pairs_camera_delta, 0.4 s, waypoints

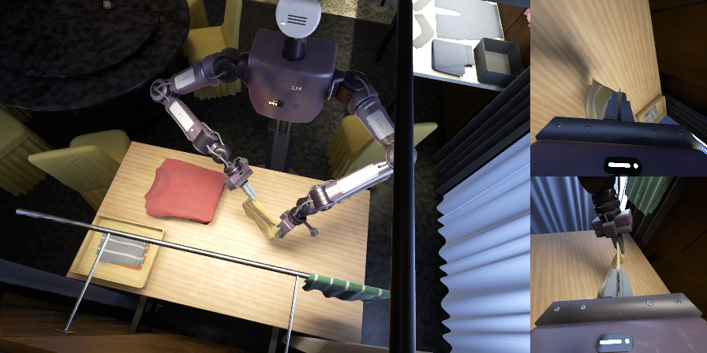R -48 79 1218, 56 79 23, -52 56 -65, 3. L 55 234 1256, -48 61 63, -60 30 -74, 3. Base. Camera 2265, 4 -45 -89

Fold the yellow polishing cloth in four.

R: position x=-24 y=+17 z=+0 rotation rx=-3.5 ry=+2.0 rz=+11.3 grip=+2 | L: position x=-4 y=+7 z=-42 rotation rx=-9.2 ry=-2.8 rz=-8.5 grip=-3 | base forward=+0 left=+0 turn_left=+0.0
